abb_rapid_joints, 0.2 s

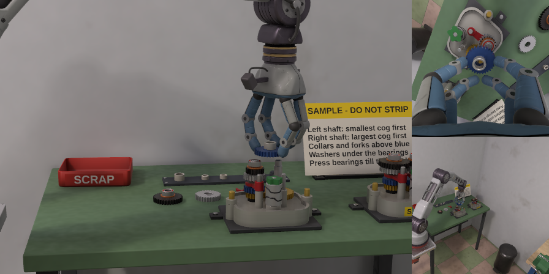R joints -18 36 88 0 57 -109, 876 195 130, -1 0 -100, -61 79 1, 43, tips 19 -29 147, 18 30 147, -18 9 142, -18 -10 142. Torso joints 375. Camera 581 -983 406, 14 97 -21, 99 -14 0
MoveAbsJ [-18.4,35.7,87.9,0.5,56.9,-109.4], vmax, fine, tool0;
g_MoveTo 43.3;
Set_thumb [18.6,-28.8,146.8];
Set_index [18.4,30.5,146.8];
Set_middle [-18.4,9.5,141.7];
Set_ring [-18.4,-9.8,141.9];
Set_torso [374.7];

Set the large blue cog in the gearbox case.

MoveAbsJ [-17.9,37.3,84.8,0.4,58.1,-109.8], vmax, fine, tool0;
g_MoveTo 28.9;
Set_thumb [18.6,-21.3,145.3];
Set_index [18.4,19.5,144.7];
Set_middle [-18.4,18.1,144.7];
Set_ring [-18.4,-18.4,144.9];
